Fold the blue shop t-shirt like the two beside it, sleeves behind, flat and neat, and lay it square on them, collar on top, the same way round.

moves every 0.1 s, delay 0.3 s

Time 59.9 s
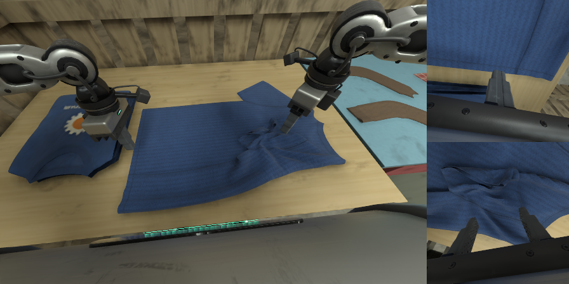C557 R554578318500600500570500571070e616516281 L440586302502598482510482402000e381522271 E494557

R498500513 L499500513 B487500500
R498500514 L499500514 B486500500
R499500515 L498500515 B486500500
R499500515 L498500515 B485500500
R498499515 L499500515 B484500500
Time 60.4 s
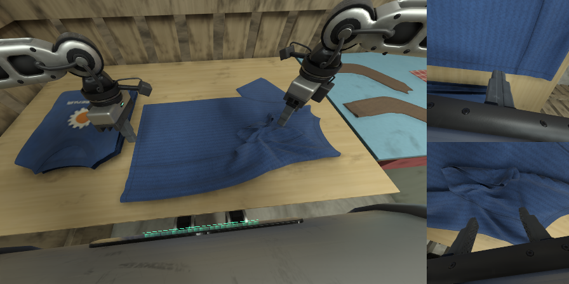C557 R553578324500600500570500571070e613516285 L440586309502598482510482402000e383522274 E494557

R498500516 L499500516 B484500500
R499500516 L498500516 B484500499
R498500517e492496508 L498500517e505497507 B483500499
R498500517e491495509 L498500517e507497508 B483500500
R498500516 L499500517 B483500500
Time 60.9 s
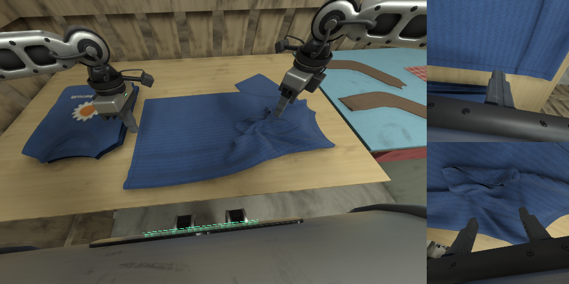C557 R552578333500600500570500571070e609515289 L439586318502598482510482402000e386522278 E494557

R499501517 L498501517 B483500500
R499500517 L498500516 B483500500
R498499516 L498499516 B483500500
R498500516 L499500516 B484500500
R499500516 L499500516 B484500500
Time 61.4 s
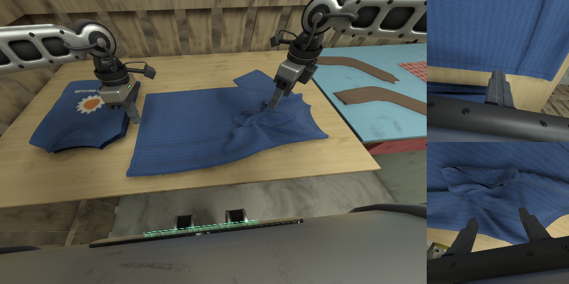C557 R551578342500600500570500571070e604515294 L438587327502598482510482402000e390522282 E494557

R498500516 L499500516 B484500500
R498500515 L498500515 B485500500
R498500515 L498500515 B485500500
R499500514 L498501514 B486500500
R499500513 L499500513 B487500500
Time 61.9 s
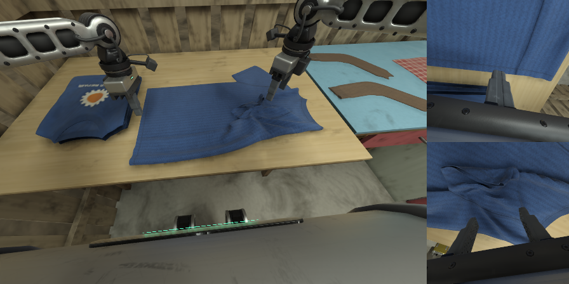C557 R550578351500600500570500571070e599515299 L437587335502598482510482402000e395523287 E494557

R499500512 L499500512 B488500500
R499500512 L499500512 B488500500
R499500511 L499500511 B489500500
R499500510 L499500510 B490500500
R499500509 L499500509 B491500500
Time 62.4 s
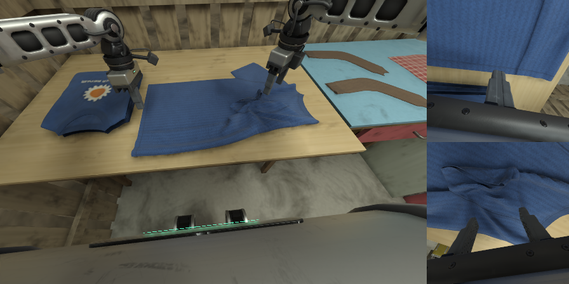C557 R550578358500600500570500571070e595515302 L436587342502598482510482402000e400523290 E494557

R499500507 L499500507 B492500500
R499500506 L499500506 B494500500
R500500505 L500500505 B495500500
R500500505 L500500505 B496500500
R499500503 L500500503 B497500500
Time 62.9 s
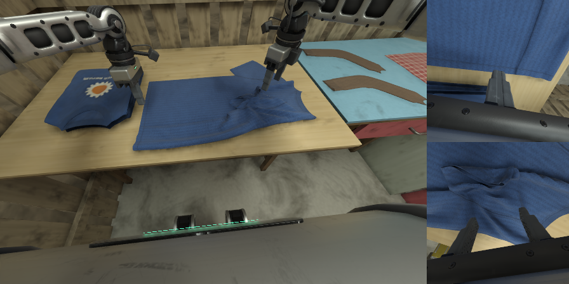C557 R549578362500600500570500571070e592516305 L436587347502598482510482402000e403524293 E494557

B498500500
hold
L500500500
hold
hold
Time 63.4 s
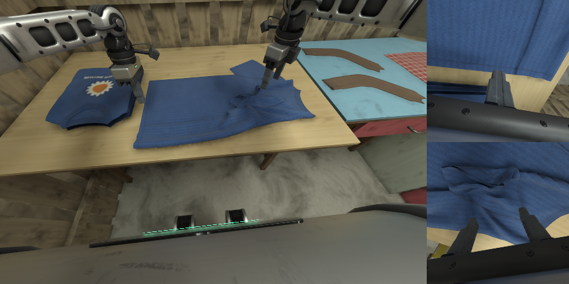C557 R549578364500600500570500571070e590516305 L436587348502598482510482402000e404524293 E494557

R500500500500500500470
R500501500502498499500
R500501501504496499500
R500501501505495498500
R500502501506494498500
R500502501507493498500
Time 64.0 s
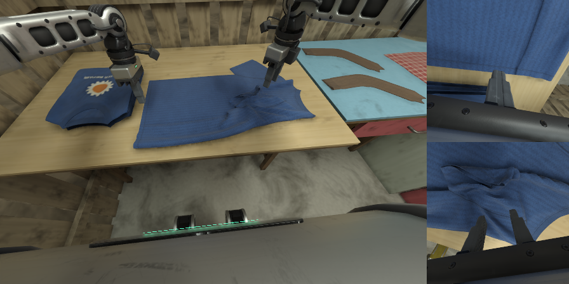C557 R549578364501600503568497573040e591516305 L436587348502598482510482402000e404524293 E494557

R501502501508493497500
R500502502509492497500
R500503502509491497500
R500503502510490496500
R499502502511490496500
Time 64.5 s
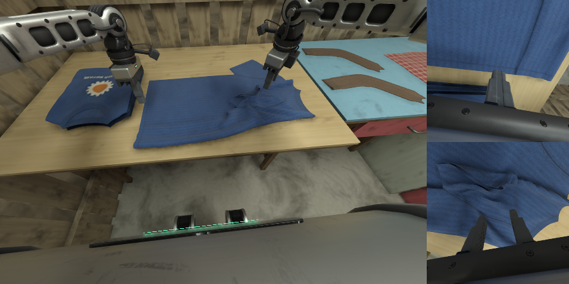C557 R549579364504599515559485580040e594516303 L436587348502598482510482402000e404524293 E494557

R500502502511490496500
R500503502511489496500
R499503502511489496500
R499503501511489496500
R499502501511489496500
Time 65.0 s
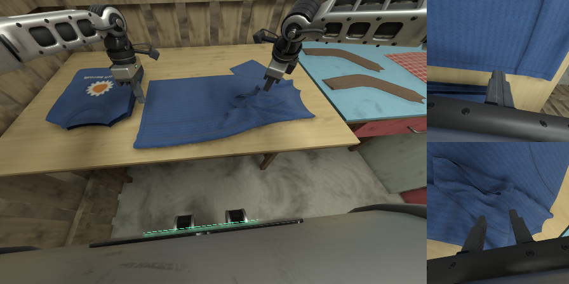C557 R549581366506593537539463584040e599516299 L436587348502598482510482402000e404524293 E494557

R499502502511489497500
R499502502511490497500
R498502501511490496500
R498502501510490496500
R498502501509491497500
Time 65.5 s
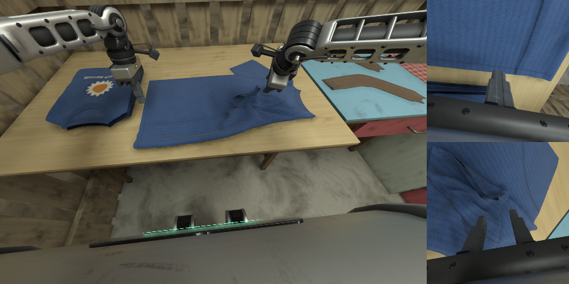C557 R548582366503582557519444581040e604518295 L436587348502598482510482402000e404524293 E494557

R499501501509492497500
R499501501508492497500
R499501500507493498500e505502495
R499501500507494498500
R499500500506494498500
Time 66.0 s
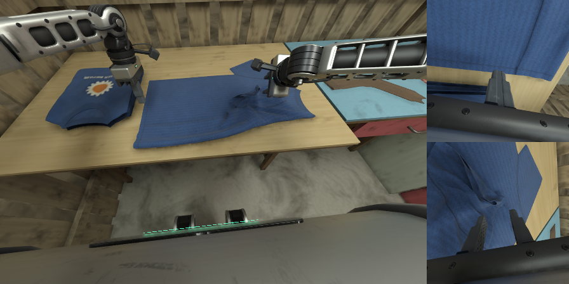C557 R547583367497571570502430571040e607521292 L436587348502598482510482402000e404524293 E494557

R499501500504495498500
hold
hold
hold
R500502502501500500494
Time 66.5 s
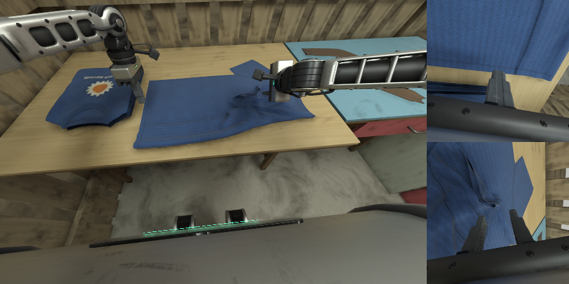C557 R547583367492565576493424564040e609522291 L436587348502598482510482402000e404524293 E494557

R500504504
R501506506
R501506507
R501507507
R501508508500500501500
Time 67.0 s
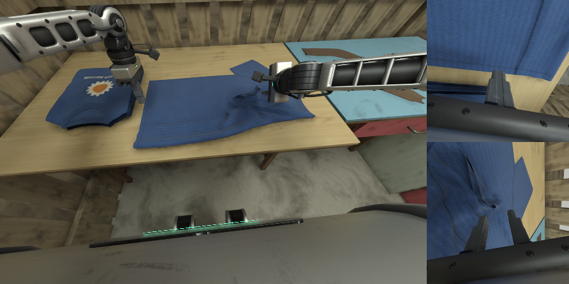C557 R547585368492564576493423564034e608523291 L436587348502598482510482402000e404524293 E494557

R500509509
R499509510
R499509510
R499509509
R499507509
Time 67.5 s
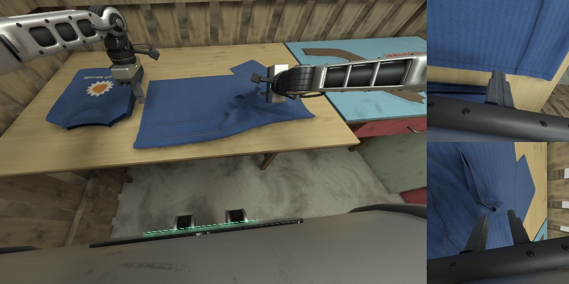C557 R547589373492564576494423564034e606525294 L436587348501598482510482402000e404524293 E494557

R499506508
R499505507
R500504505
R500502503
R500501501
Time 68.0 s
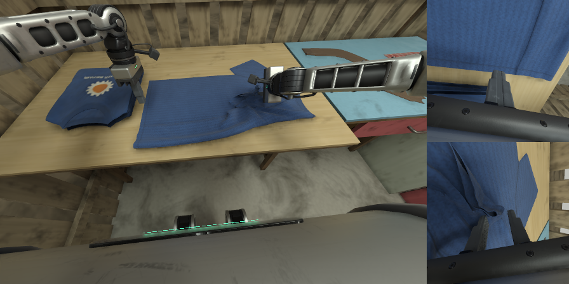C557 R546593378492564576494423564034e603527297 L436587348501598482510482402000e404524293 E494557

hold
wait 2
R500500500500500500466
hold
R499500500
R499501500
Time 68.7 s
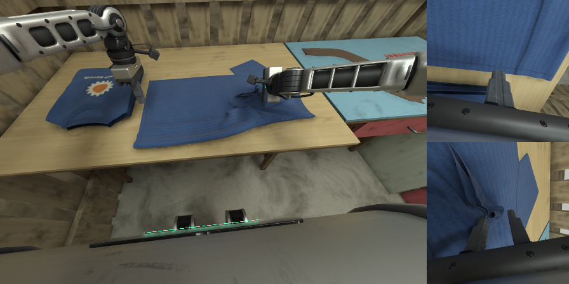C557 R546594379492564576494423564033e603528297 L436587348502598482510482402000e404524293 E494557

hold
hold
R499500501
R499500501500500499500
R499501500e497496503
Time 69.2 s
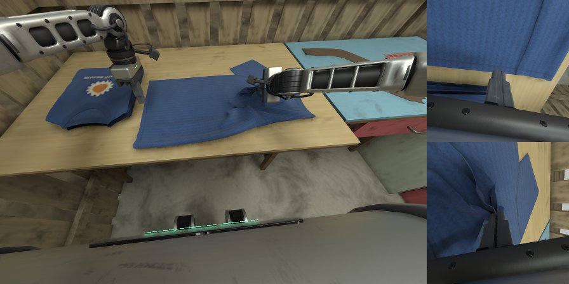C557 R546594379492564576494423564002e603528297 L436587348502598482510482402000e404524293 E494557

Re498495502
hold
R500500500
hold
hold
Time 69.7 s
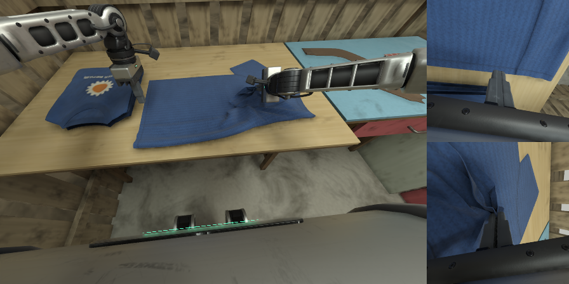C557 R546594379492564577493423563002e602526298 L436586348502598482510482402000e404524293 E494557

R501495498498501500500
R502490496497501500500
R502486495496500500500
R502485493496500500500
R503482492495500500500
R503481491495500499500
R504481490494500499500
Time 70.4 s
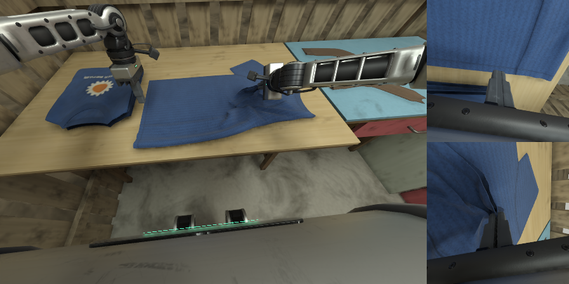C557 R546589377493567574493426567002e603522296 L436586348502598482510482402000e404524293 E494557

R504481488494500499500
R505479487493500500500
R506479485492500500500
R506480483491500499500
R506480481491500499500
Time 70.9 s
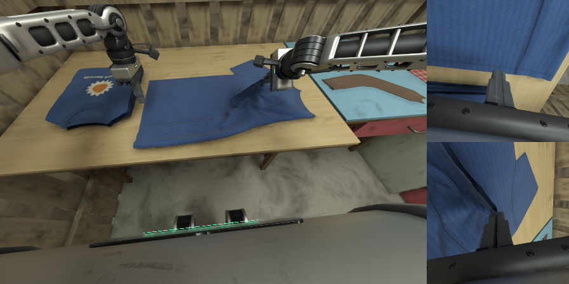C557 R548579371494575566493433574002e607515292 L436586348502598482510482402000e404524293 E494557

R507479480491500499500
R508480479490500499500
R508481478490500499500e505489490
R508481477490500499500
R508481475491500499500
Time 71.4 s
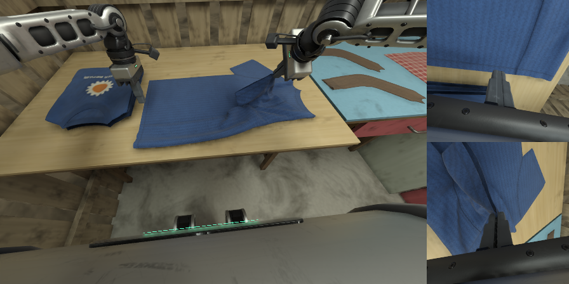C557 R552568361494584553492446584002e611510286 L436586348502598482510482402000e404524293 E494557

R509481474491500499500
R509481474491500499500
R509482473491500499500
R509483472492501499500
R509485471492501499500
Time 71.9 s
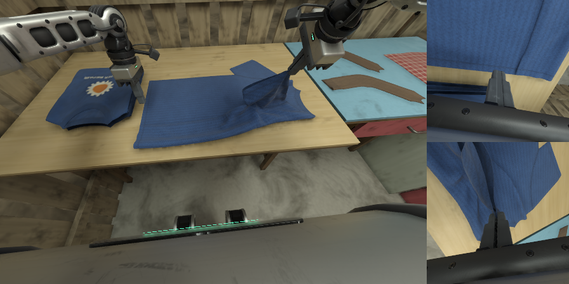C557 R557557348496592538491462592002e614507280 L436587348502598482510482402000e404524293 E494557

R508487471492500499500
R509490471493500499500
R509493470494500499500e508503485
R508495470496500499500e508504484
R507496469497500499500e509509484
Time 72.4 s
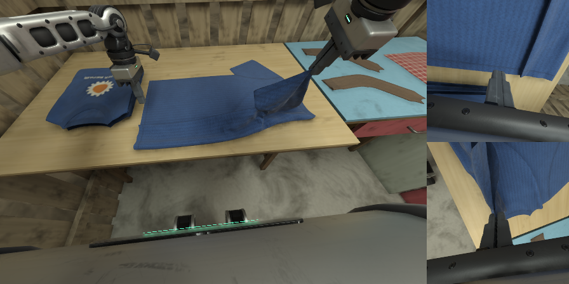C557 R561549332497597524491476597002e618508273 L436587348502598482510482402000e404524293 E494557

R507497469e509510482
R507498471498500500500
R506499473
R506499476498500500500
R505499480
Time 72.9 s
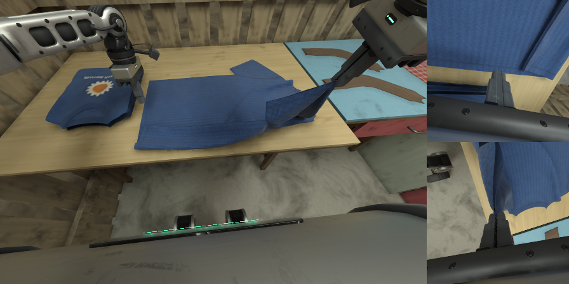C557 R566546315499598519490481598002e623512263 L436587348502598482510482402000e404524293 E494557

R503500488
hold
hold
hold
hold
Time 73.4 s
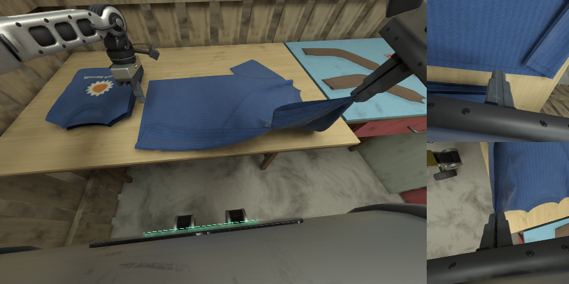C557 R568546305498599517490483598002e625516258 L436586348502598482510482402000e404524293 E494557

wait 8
R500500502 B499500500
R500500503 B497500500
R499500505 B495500500
R499499506 B493500500
R499499508 B492500500
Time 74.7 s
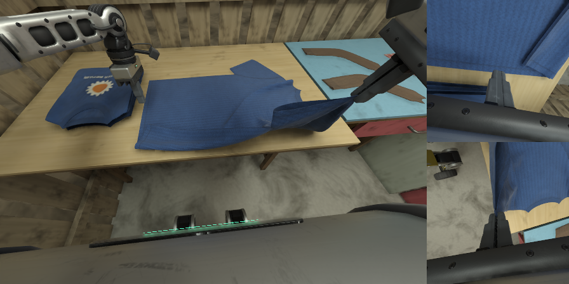C557 R568546306498599517490483598002e625516258 L436587348502598482510482402000e404524293 E494557

R499500509 B491500500
R499500511 B489500500
R499500512 B487500500
R499500513 B486500500
R499500514 B486500500
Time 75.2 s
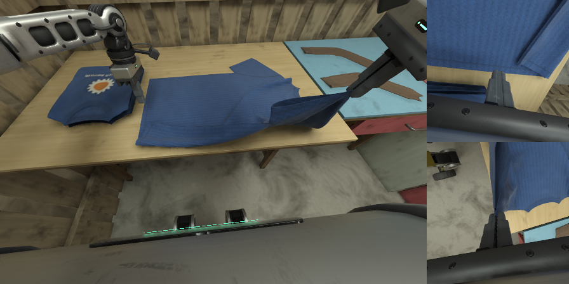C557 R568546310498599517490483598002e624514261 L436587348501598482510482402000e404524292 E494557

R498500515 B485500500
R498499515 B485500500
R499499516 B484500500
R499500516 B484500500
R498500516 B483500500
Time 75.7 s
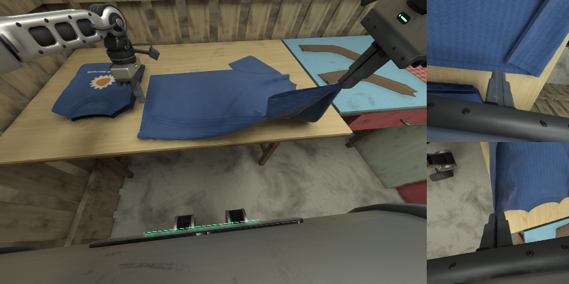C557 R567546318498599517490483598002e622510265 L436587348501598482510482402000e404524292 E494557

R498500516e494490508 B484500500
R498500515e494491508 B484500500
R499500515 B485500500
R499500514 B486500500
R499500513 B487500500
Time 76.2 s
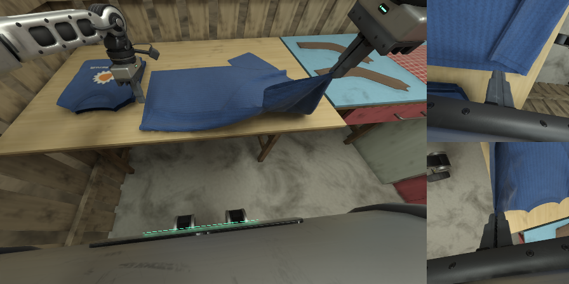C557 R566546327499599517490483598002e619507270 L436586348501598482510482402000e404524292 E494557

R498500513 B487500500
R499500511 B488500500
R499500509 B490500500
R499500508 B492500500
R499500507 B493500500
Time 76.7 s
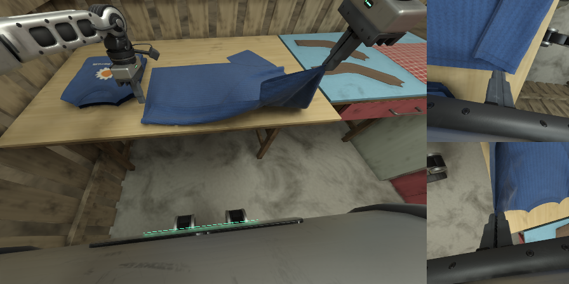C557 R565546334498599517490483598002e616505275 L436587348501598482510482402000e404524293 E494557

R500500505 B495500500
R500500503 B496500500
R500500502
hold
hold
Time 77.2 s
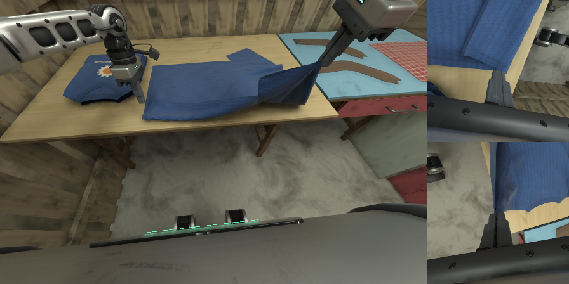C557 R565546338498599517490483598002e615504277 L436587348501598482510482402000e404524293 E494557

hold
hold
hold
hold
R500501497
R501503493501500500500
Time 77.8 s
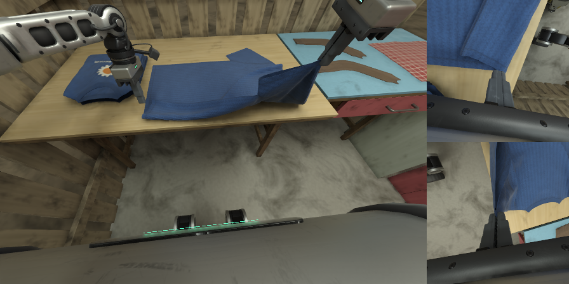C557 R565546338498599517490483598002e615504277 L436587348502598482510482402000e404524293 E494557

R502504491502500500500
R502505489502500501500
R502506487502500501500
R502507486503500500500
R502508485503500500500
R502509485503500500500
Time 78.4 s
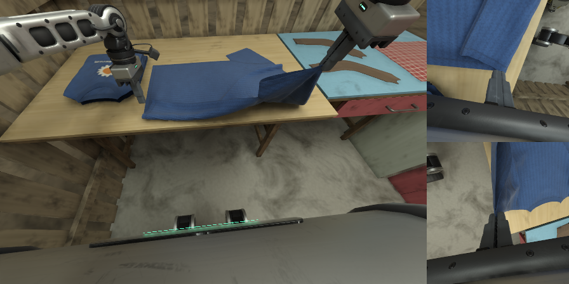C557 R566548333498598520490480598002e619507273 L436587348502598482510482402000e404524293 E494557

R503510485503499501500
R503511485503499501500
R502511485503500500500
R502512486503500500500
R502512487503500500500
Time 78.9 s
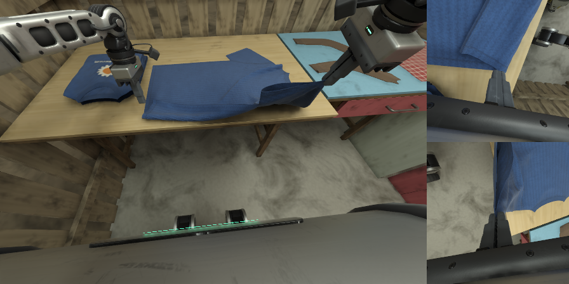C557 R567553325497597526490474596002e623514265 L436587348502598482510482402000e404524293 E494557

R502512488502500500500
R502511489502500500500
R501510491502500500500
R501508492502500501500
R501506494
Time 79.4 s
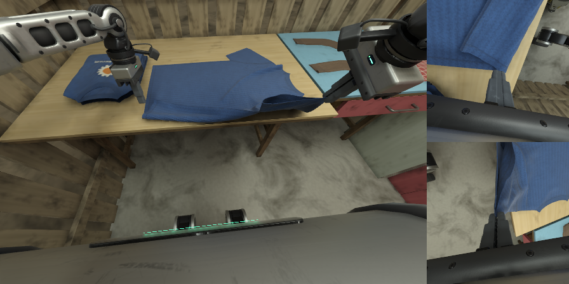C557 R568560318497595531490469594002e626521257 L436587348502598482510482402000e404524293 E494557

R500504497501500500500
R500501499
hold
hold
hold
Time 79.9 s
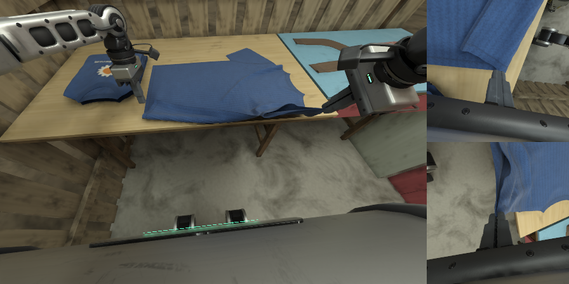C557 R568563315496594534490466593002e627524254 L436587348502598482510482402000e404524293 E494557

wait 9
B493500500
B480500500
B468500500
B467500500
B478500500
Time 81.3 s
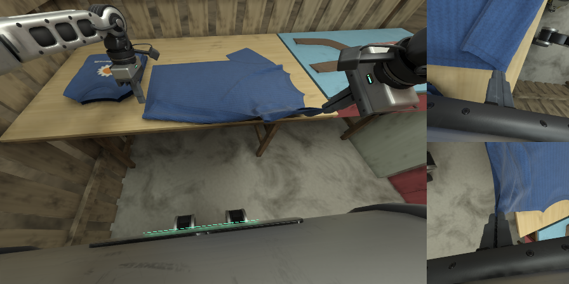C557 R568563315496594534490466594002e627524253 L436587348502598482510482402000e404524293 E494557

hold
hold
hold
hold
hold
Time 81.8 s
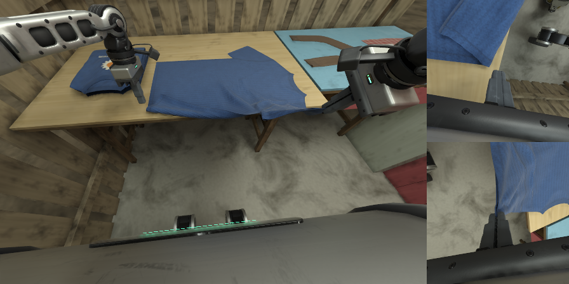C557 R568563315496594534490466593002e627524254 L436587348501598482510482402000e404524293 E494557

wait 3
R501501500
R502503500
R503505500
R503506500
R504506500501500500500
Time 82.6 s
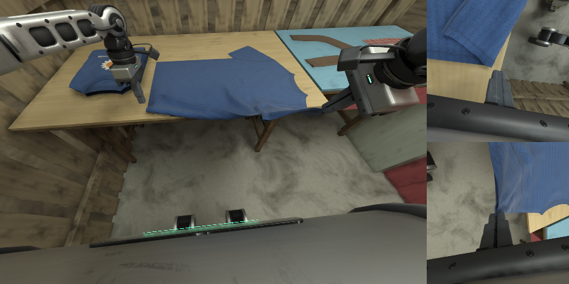C557 R569563315496594534490466593002e627525253 L436587348502598482510482402000e404524293 E494557

R504507500
R504508500
R504507501
R504506500501500500500
R504506500
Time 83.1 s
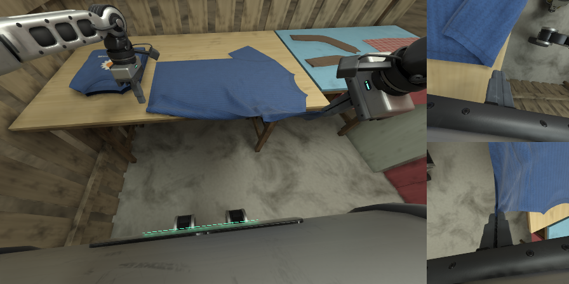C557 R571567315496594535490465593002e627527251 L436587348502598482510482402000e404524293 E494557

R503505500
R502504500
hold
hold
hold
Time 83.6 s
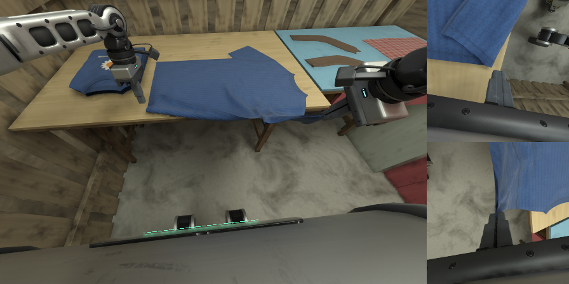C557 R572570315496593535490464593002e628529248 L436587348502598482510482402000e404524293 E494557

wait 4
R500497503
R499494505499500500500
R499491506498500500500
R498490507498500500500
R498489509497500500500
R498488510497500500500
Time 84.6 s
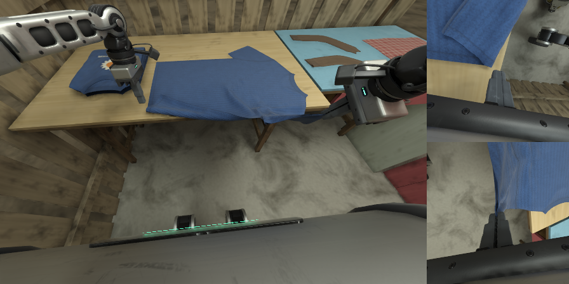C557 R572568317496594535490465593002e627527251 L436587348501598482510482402000e404524293 E494557

R497487511497500499500
R497487512497500499500
R497487513497500500500
R497487515497500500500
R497487516496500499500
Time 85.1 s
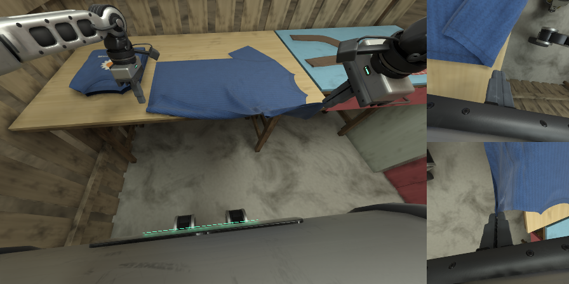C557 R571562322497596529490470595002e626520260 L436587348501598482510482402000e404524293 E494557

R496487517496500499500
R496487518496500500500e490483518
R496487518496500500500e488481518
R496488519496500499500e487483519
R496490519496500499500
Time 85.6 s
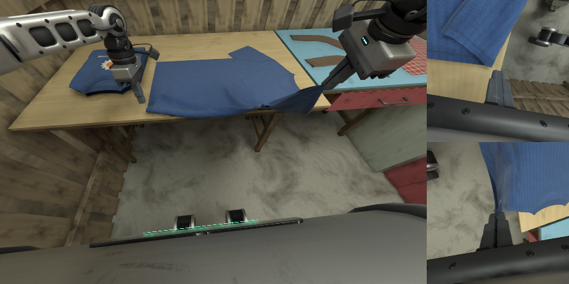C557 R569555331498597523490477597002e621512270 L436587348501598482510482402000e404524293 E494557

R497492519496500500500
R497493518495500500500
R497495518495500499500
R496495518496500499500
R497496517496500500500
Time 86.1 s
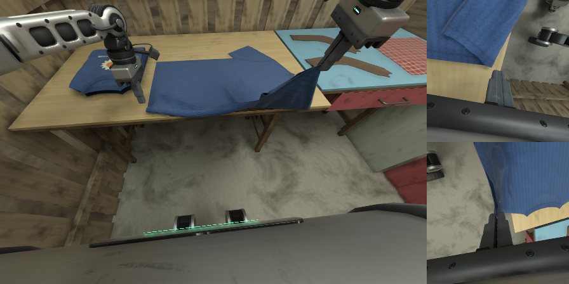C557 R567549341498599515490485598002e614505280 L436587348501598482510482402000e404524293 E494557

R497496515496500500500
R497497514497500499500
R497498513497500499500
R498499512497500500500
R499499511497500500500
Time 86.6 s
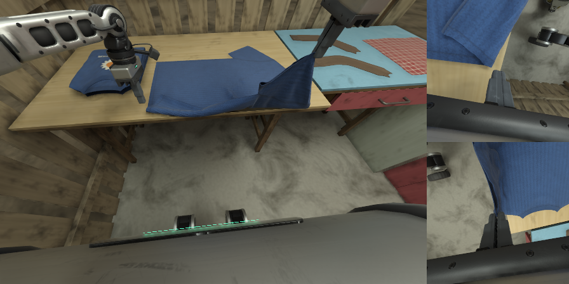C557 R565547350499600506490494599002e606502288 L436587348501598482510482402000e404524293 E494557

R499499509
R498499507498500500500
R499499504
R500500502
hold
